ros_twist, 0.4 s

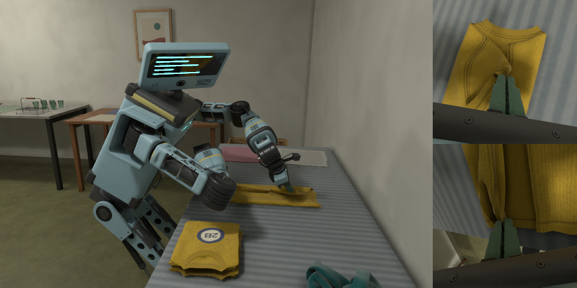R 259 40 814, 1 50 -86, 1 -86 -50, 2. L 613 -42 842, 45 33 -83, 8 -94 -33, 2. Base. Camera 497 -1236 1388, -15 95 -29, 99 16 -1

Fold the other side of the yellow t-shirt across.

right_twist: {linear: {x: -0.001, y: -0.010, z: -0.015}, angular: {x: 0.05, y: 0.01, z: 0.00}}
right_gripper: {position: 0.001}
left_twist: {linear: {x: 0.002, y: -0.023, z: -0.051}, angular: {x: 0.01, y: -0.03, z: -0.01}}
left_gripper: {position: 0.001}
cmd_vel: {linear: {x: 0.000, y: 0.000}, angular: {z: 0.000}}
